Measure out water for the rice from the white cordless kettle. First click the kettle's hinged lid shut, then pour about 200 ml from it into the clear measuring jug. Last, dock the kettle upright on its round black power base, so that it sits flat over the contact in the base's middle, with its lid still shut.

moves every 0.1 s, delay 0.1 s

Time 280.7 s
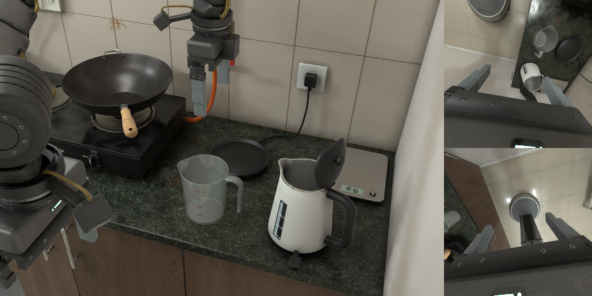C537 R456611335500600500467500405110e408514293 L497615438500600500533500595110e444531471

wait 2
L500499501500501499500
L501499504499503499500
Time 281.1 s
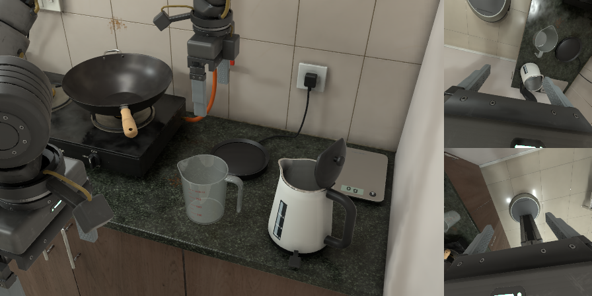C537 R456611335500600500467500405110e408514293 L497615438500600500533500594110e444531471

L502498507499504498500
L503497510498506497500
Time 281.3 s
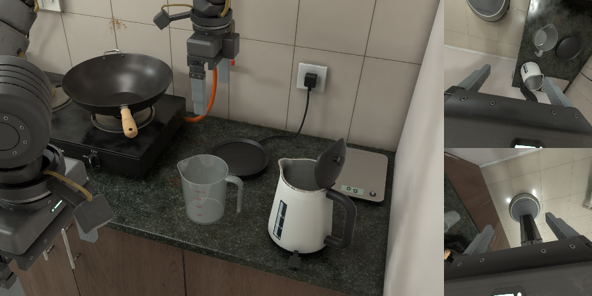C537 R456611335500600500467500405110e408514293 L497614439501600499536500593110e443532473

L503496513498508496500
L504496516498510496500
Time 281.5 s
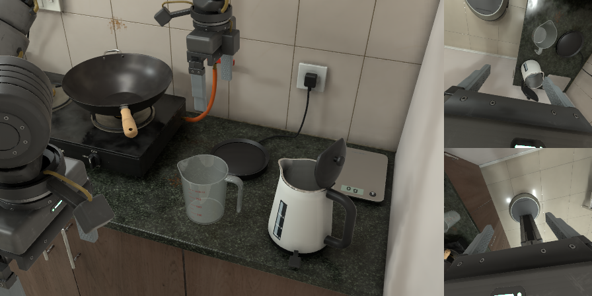C537 R456611335500600500467500405110e408514293 L498614442504600497541501591110e441533475

L504496518498511495500
L505496520498513494500
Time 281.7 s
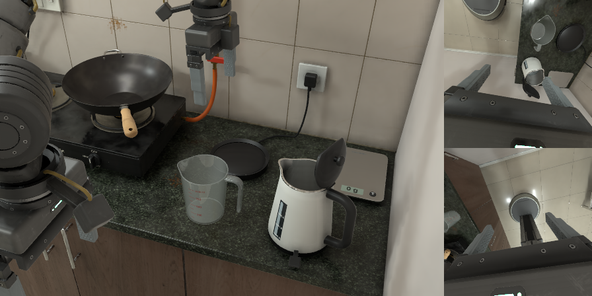C537 R456611335500600500467500405110e408514293 L499613445506600496546501589110e440534477

L505498522498515493500
L505499524498517492500
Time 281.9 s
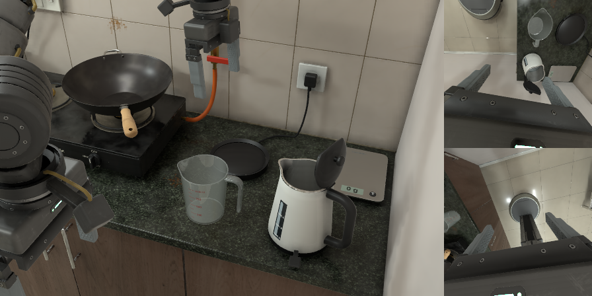C537 R456611335500600500467500405110e408514293 L500612450511599492557500582110e436537482

L504500524499519491500
L504502524500520491500
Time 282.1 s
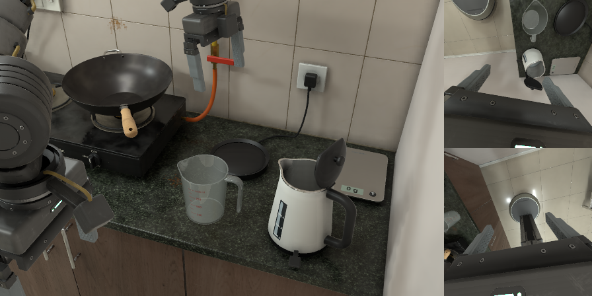C537 R456611335500600500467500405110e408514293 L501612455516598489567497574110e432540487

L505504524500522490500e486524522
L506506523501523490500e487528523
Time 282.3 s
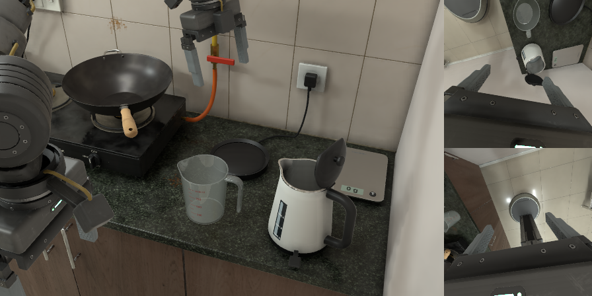C537 R456611335500600500467500405110e408514293 L502613459520597487575493566110e430542489

L506509521501525489500e488530522
L507512519502526489500e490531519
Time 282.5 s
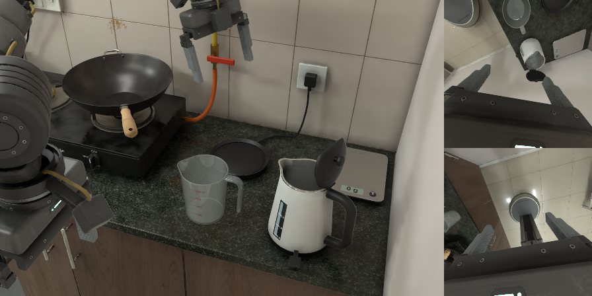C537 R456611335500600500467500405110e408514293 L503615465526595483586486548110e426551496

L508514516503527488500e493533517
L509516513505528487500e495535516
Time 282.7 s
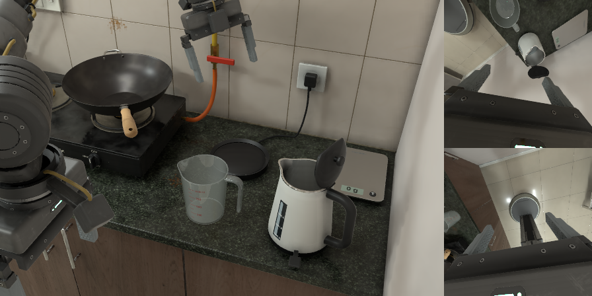C537 R456611335500600500467500405110e408514293 L505618468530593479593477531110e425558499

L510516509506529487500e499534513
L511518505507530487500e502535511
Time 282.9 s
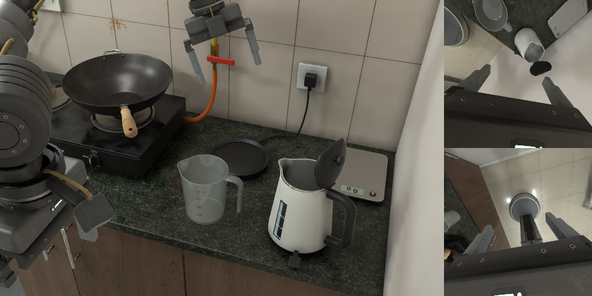C537 R456611335500600500467500405110e408514293 L507621470534591476594468510110e424565502

L514519501508532486500e506535508
L516518496508532486500e510533505
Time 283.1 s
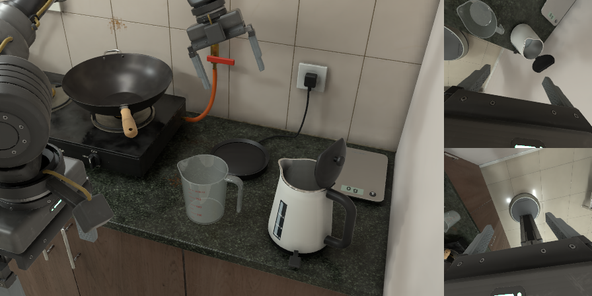C537 R456611335500600500467500405110e408514293 L509625471537589472590459488110e425572504

L517518492509533486500e513534503
L519516489510532485500e516531500
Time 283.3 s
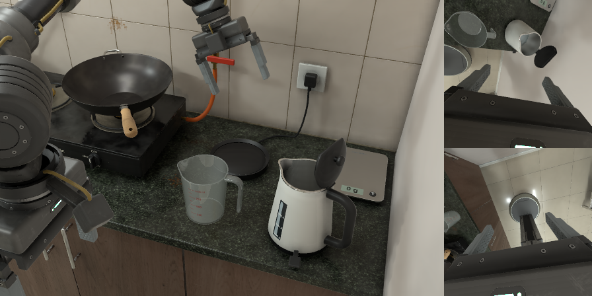C537 R456611335500600500467500405110e408514293 L513629469538587469580452465110e428579505

L520514485511532485500e518528498
L520511482512532485500e520524495
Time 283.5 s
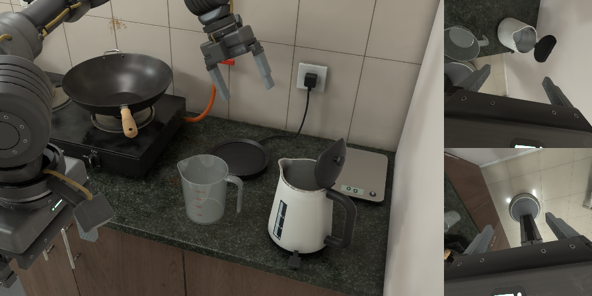C537 R456611335500600500467500405110e408514293 L516631467540585467569448449110e429582505

L520509479512532484500e522521493
L521507478512532484500e521519492
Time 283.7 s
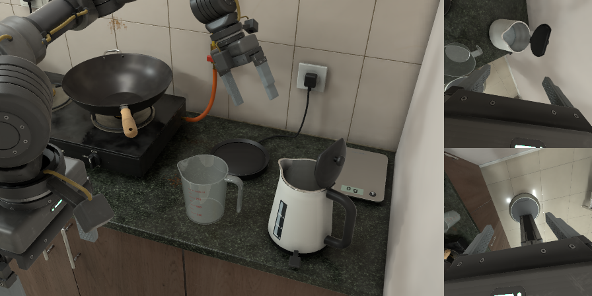C537 R456611335500600500467500405110e408514293 L521634463541584464544447427110e436590503

Re500499500 L521504477513531484500e523515490
L520501477513529485500e523512490
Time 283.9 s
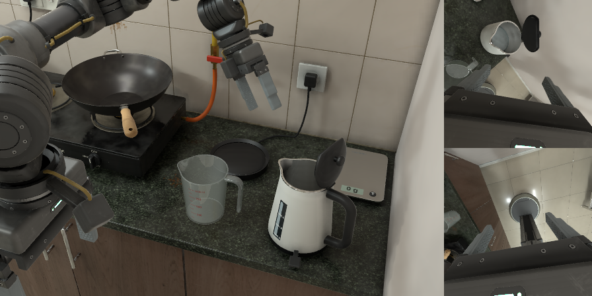C537 R456611335500600500467500405110e408514293 L526635458542582462520451415110e441593501

L520498477513527485500e521508489
L518498477513526486500e520506489
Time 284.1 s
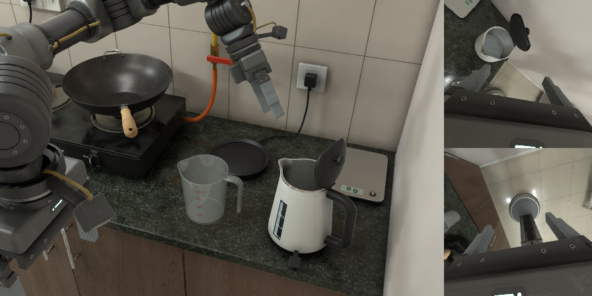C537 R456611335500600500467500405110e408514294 L529635454543582461503456410110e443594500

L517496478513525487500e519502489
L516494479512523488500
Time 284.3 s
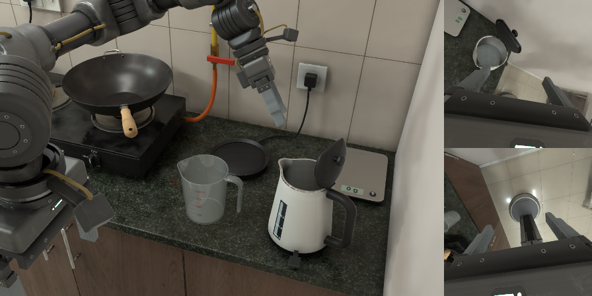C537 R456611335500600500467500405110e409514294 L533634449544581461478467408110e449596496

L515493481511521488500
L512494483510518489500
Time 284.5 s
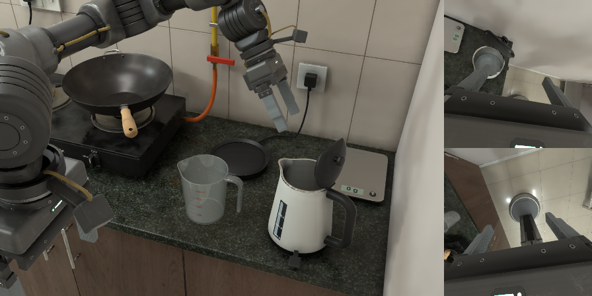C537 R456611335500600500467500405110e408514294 L537633445544580460461478411110e453596494

L510494486509515491500e512497493
L509493487508513492500e510495493
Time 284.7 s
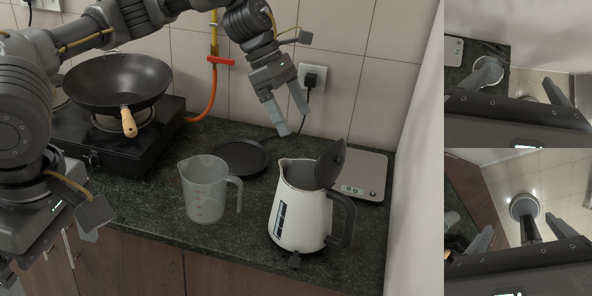C537 R456611335500600500467500405110e408514294 L538632442545580461452484414110e455596493

L507494489507511493500
L505496492505508495500
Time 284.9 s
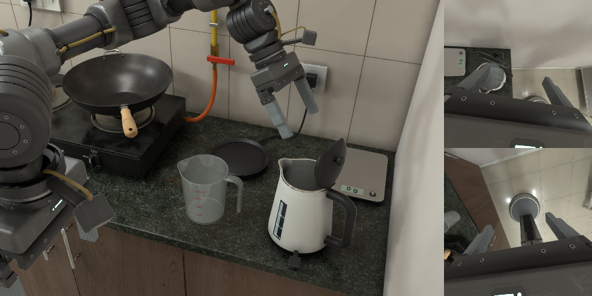C537 R456611335500600500467500405110e408514294 L541631439546580461442494419110e458595491

L503497494504506497500
L502498497502503498500
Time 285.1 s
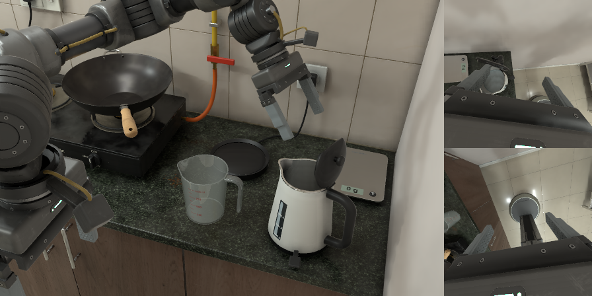C537 R456611335500600500467500405110e408514294 L541630438546580461438497421110e459595490

L501499499501501499500
hold
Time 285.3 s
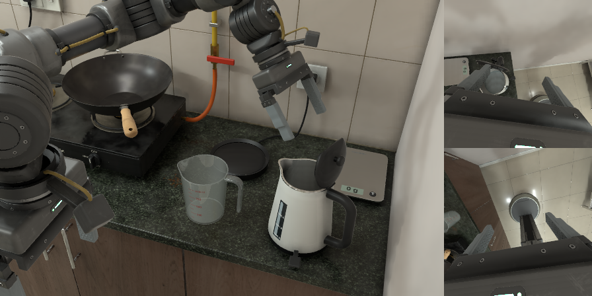C537 R456611335500600500467500405110e408514294 L542630438546580462438499422110e459595490

hold
L516508501502502502460e512495490
L532516503504503504460e525489478
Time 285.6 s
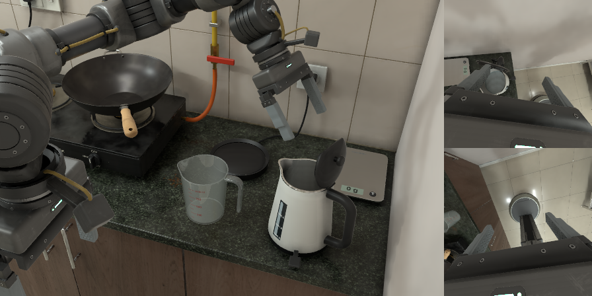C537 R456611335500600500467500405110e408514294 L542630438546580462438499422110e461594488

R501500499 L542520504505503505460e533484468
L543521504505503505460e535482462
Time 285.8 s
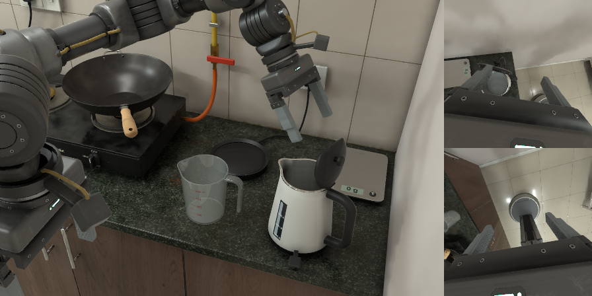C537 R456611335500600500467500405110e408514294 L549634439542583463435499424089e468591482

L541521504505503505464e536480456
L536523505505503504500e535482451
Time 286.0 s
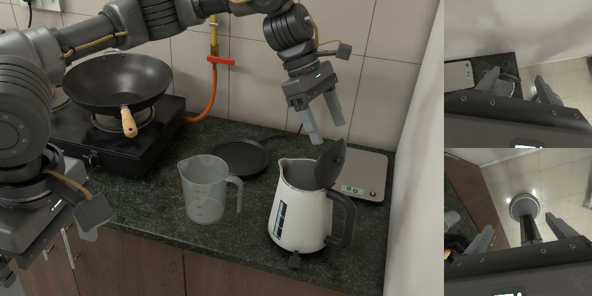C537 R456611335500600500467500405110e408514293 L558638440538585464434498425060e475587473

L523529506504502502500e523497466
L508537508e507513489
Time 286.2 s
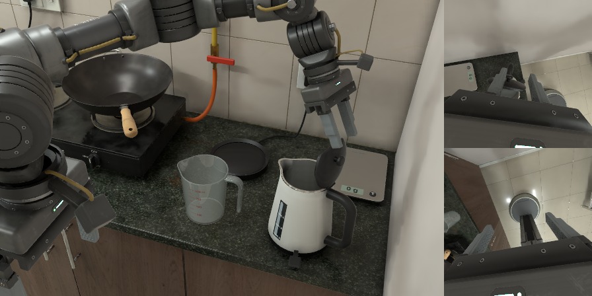C537 R456611335500600500467500405110e408514294 L565643441535588466432499427045e481586465

L492536514e491517516
Re500500499 L480528522501499500500e481515530
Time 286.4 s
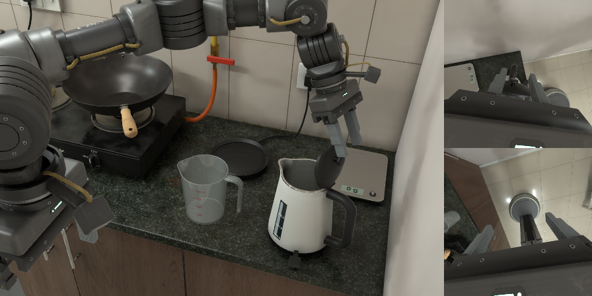C537 R456611334500600500467500405110e409513293 L566651442534588467432499427045e480590467

L473521527502499501500
L469522528504500504500
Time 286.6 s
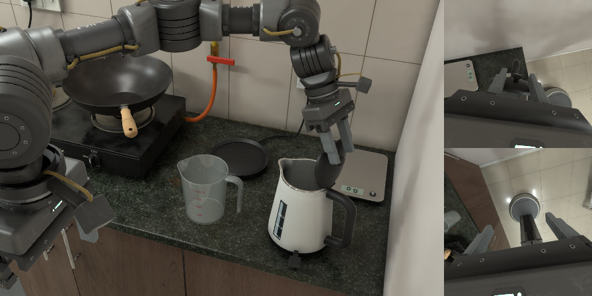C537 R456611335500600500467500405110e409514293 L561656447534588468432500427045e475592474

L473526524506500507500
L477532520509500510500
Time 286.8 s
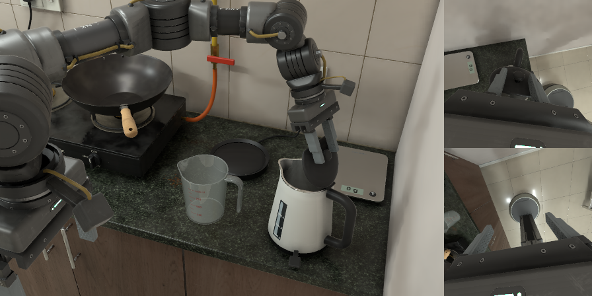C537 R456611335500600500467500405110e408514293 L556660452532590470432500426045e473593476

L483533515509500510500
L490526509506501507500
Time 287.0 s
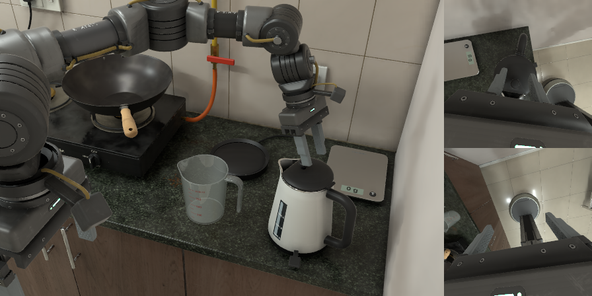C537 R456611335500600500467500405110e408514293 L550668457525594477432500426045e473595476

L494520505
L497515502501500501500
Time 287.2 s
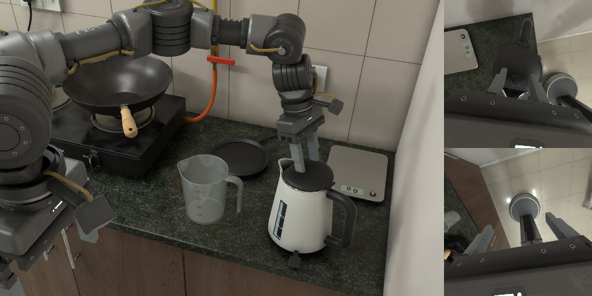C537 R456611335500600500467500405110e408514293 L549673458520596480432499427045e475596474

L498508501
L499505500502500501500
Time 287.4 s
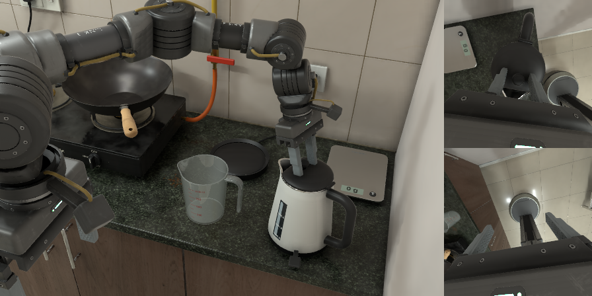C537 R456611335500600500467500405110e408514293 L549674459521596480432500427045e475596474

L504491498507499500500
L510476493513498498500
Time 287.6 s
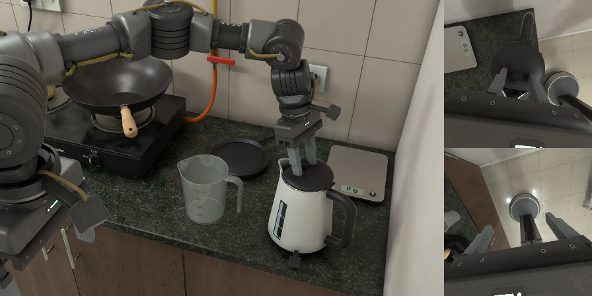C537 R455611335500600500467500405110e408514293 L548674459520596482432501427045e475596474

L514477484517497496500
L514490477518497495500
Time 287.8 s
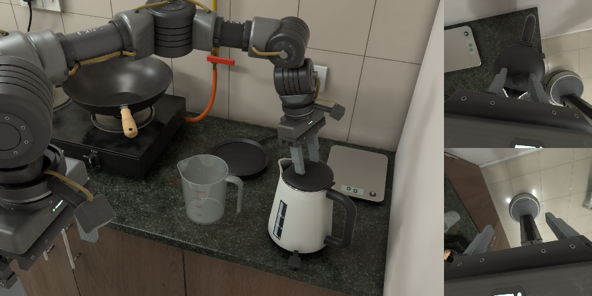C537 R457611335500600500467500405110e408514293 L551669457523597492433510426045e477592471

L514502473519497495500
L516507473520497495500
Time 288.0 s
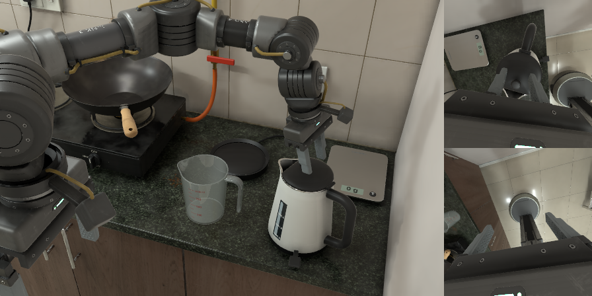C537 R456611335500600500467500405110e408514293 L554668452526596505435521427045e481592465

L517510473520497496500
L517510474520497496500
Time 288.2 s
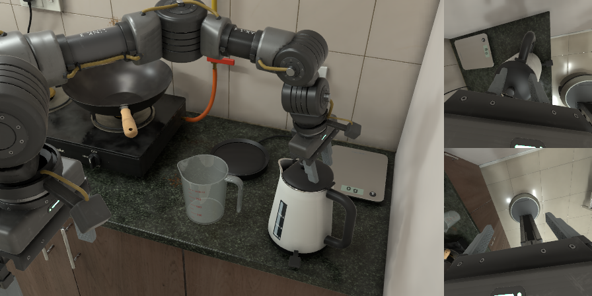C537 R456611335500600500467500405110e408514293 L556669448528595516437531428045e483593461

L516508474520497496500
L514506475518497495500
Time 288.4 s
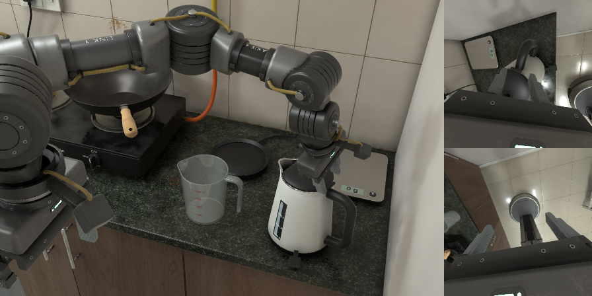C537 R456611335500600500467500405110e408514293 L561672442531589533440545433045e490595445

L508503483512498497500
L503501493
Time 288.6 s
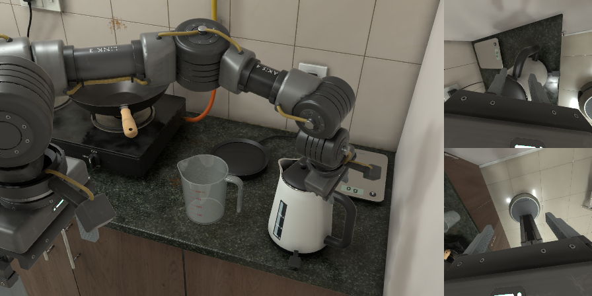C537 R456611335500600500467500405110e408514293 L564673437533584543443554438045e493596435

hold
hold
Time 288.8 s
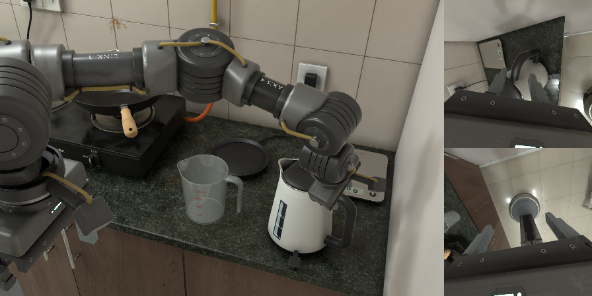C537 R456611334500600500467500405110e408514293 L564673435533583546443556439045e493596434

hold
hold
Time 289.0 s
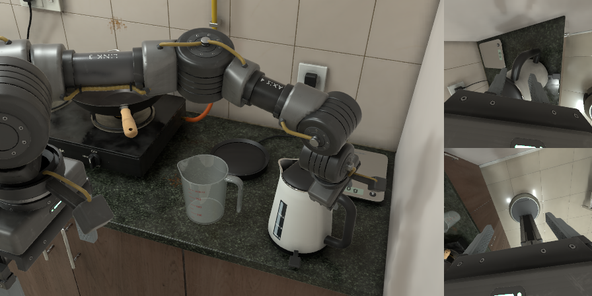C537 R456611335500600500467500405110e408514293 L564673436533583545443556439045e493596434

hold
L499499497
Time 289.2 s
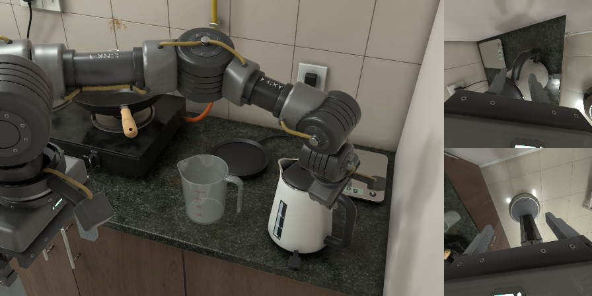C537 R456611335500600500467500405110e408514293 L564673436533583545443556439045e493596434

hold
hold
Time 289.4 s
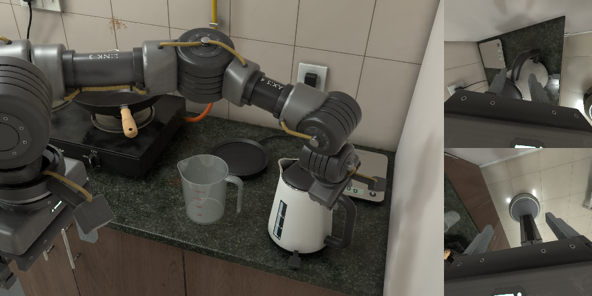C537 R456611335500600500467500405110e408514293 L564673436533583545443556439045e493596434

L500500501
hold
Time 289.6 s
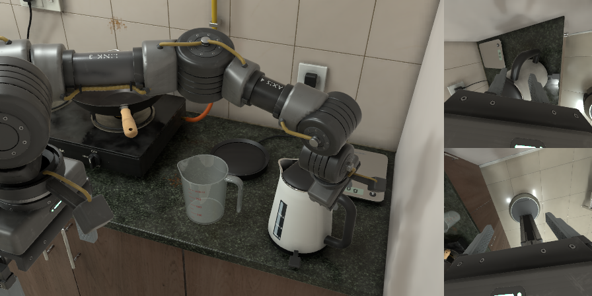C537 R456611335500600500467500405110e408514293 L564673436533583545443556439045e493596434

hold
L506515509
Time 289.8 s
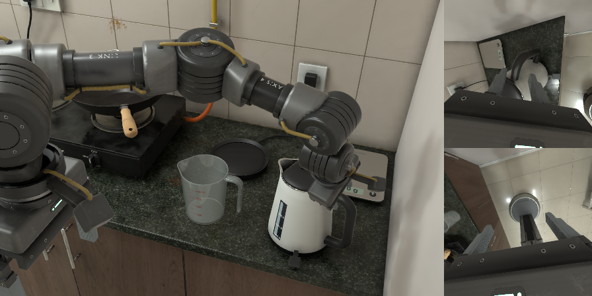C537 R456611335500600500467500405110e408514293 L564673436533583545443556439045e493596434

L512530518
L514537523
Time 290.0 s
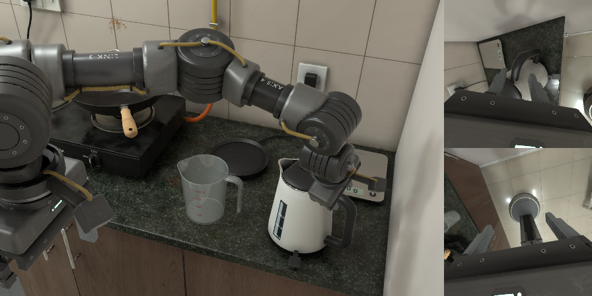C537 R456611335500600500467500405110e408514293 L565674436533583545443556439045e493597434

L514533520
L512529517
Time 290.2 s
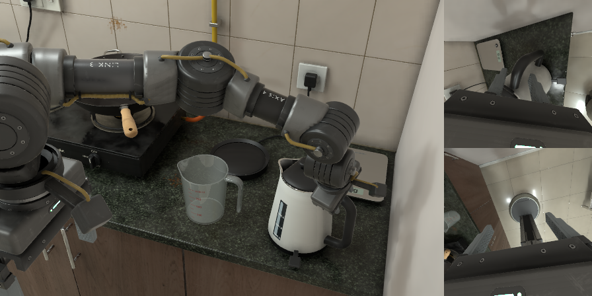C537 R456611335500600500467500405110e408514293 L568684442532583545443555439045e493605430

L510525513500500499500
L506515507
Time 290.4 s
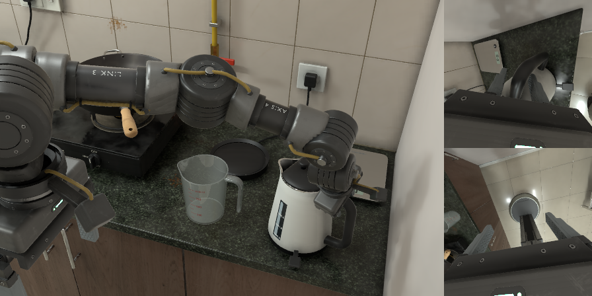C537 R456611335500600500467500405110e408514293 L571690446532583545443555439045e493610426

L502506502
hold
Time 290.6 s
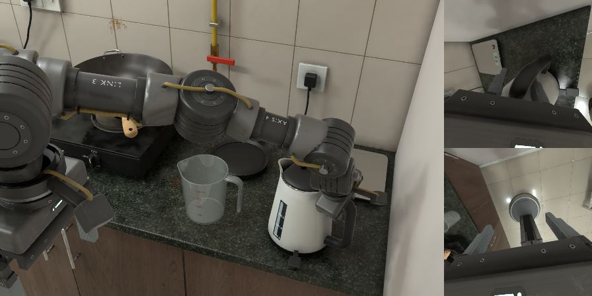C537 R456611335500600500467500405110e408514293 L571692447532583546444556439045e493612424

L500501501500500500460
L500500501500500500460
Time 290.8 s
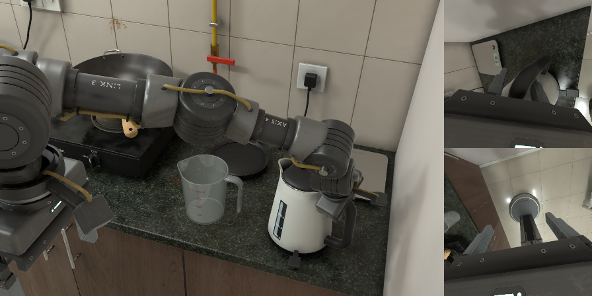C537 R456611335500600500467500405110e408514293 L572692447533583545444556439045e493612424

L500500500500500500460
L500499500500500500472
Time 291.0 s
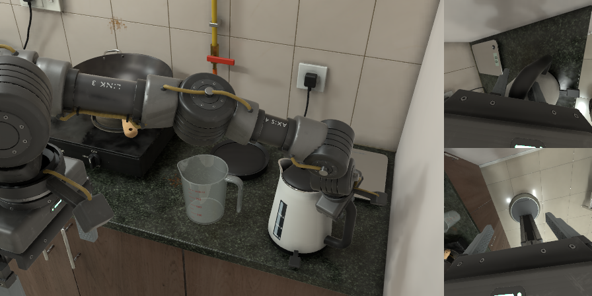C537 R456611335500600500467500405110e408514293 L572692447533583545444556439026e493612424

hold
hold
